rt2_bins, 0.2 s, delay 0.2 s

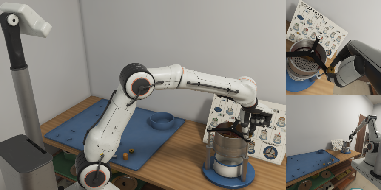R 697 -263 280, 0 0 -100, 100 1 0, 11, tips 21 42 176, 22 85 178, 9 64 89, -14 61 80, -31 59 73. Base. Camera -442 -795 1036, 63 65 -42, 71 -71 -4

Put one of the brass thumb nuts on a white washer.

0 128 128 128 128 128 128 227 126 116 130 127 139 130 128 128 131 128 127 131 128 128 130 128 128 128
